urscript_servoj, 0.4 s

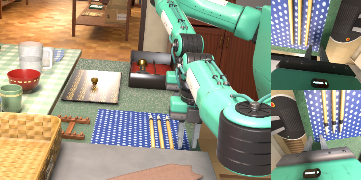R joints 103 24 -106 129 93 -73 12, 379 -41 751, -1 1 -100, 100 1 -1, 26. L joints 85 49 -90 137 86 -90 -2, 383 168 748, 0 0 -100, -100 0 0, 26. Torso joints 421. Base. Camera 550 1092 1229, -2 -94 -35, -100 -1 8
servoj([1.8049, 0.4181, -1.8579, 2.2463, 1.6243, -1.2825, 0.2107]) # right
rq_move(196) # right
servoj([1.4901, 0.8515, -1.5625, 2.3885, 1.4963, -1.5709, -0.0308]) # left
rq_move(196) # left
set_torso([0.421])
set_base([0.000, 0.000, 0.0000])

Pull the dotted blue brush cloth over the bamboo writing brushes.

servoj([1.8045, 0.4217, -1.8599, 2.2494, 1.6213, -1.2819, 0.2146]) # right
set_base([0.000, 0.000, 0.0001])
